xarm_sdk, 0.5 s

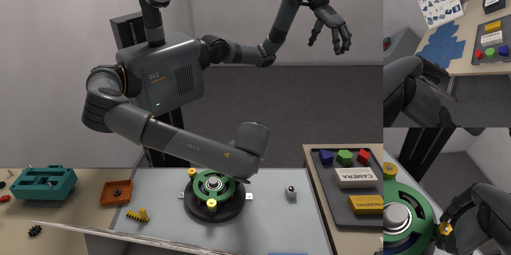R 488 -10 75, 2 0 -100, -90 43 -2, 18, tips 17 29 123, 25 64 124, 6 63 124, -14 43 56. L 370 503 281, 0 0 -100, -100 0 0, 96, tips 17 13 122, 29 -106 123, 6 -107 125, -18 -107 121. Base. Camera 935 -371 663, -72 37 -58, 53 84 -12
right.set_servo_cartesian([487.8, -9.5, 75.5, -179.1, 0.7, -115.7])
right.set_gripper_position(158)
right.move_thumb(17.1, 28.9, 123.2)
right.move_index(25.0, 63.8, 124.4)
right.move_middle(5.6, 62.8, 124.0)
right.move_ring(-13.6, 42.8, 56.1)
left.set_servo_cartesian([370.4, 503.1, 281.0, -180.0, 0.0, -90.0])
left.set_gripper_position(850)
left.move_thumb(16.9, 12.6, 122.0)
left.move_index(29.1, -106.0, 123.5)
left.move_middle(5.6, -106.9, 124.6)
left.move_ring(-18.0, -107.0, 121.0)
base.move(0.0, 0.0, 0.0)

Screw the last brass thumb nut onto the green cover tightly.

right.set_servo_cartesian([489.2, -8.9, 76.6, -180.0, 1.1, -176.1])
right.set_gripper_position(26)
right.move_thumb(17.7, 45.8, 118.2)
right.move_index(24.0, 54.2, 121.4)
right.move_middle(5.6, 55.3, 121.1)
right.move_ring(-13.4, 42.7, 56.2)
left.set_servo_cartesian([370.6, 504.0, 280.5, -180.0, 0.0, -90.0])
base.move(0.1, 0.0, 0.0)
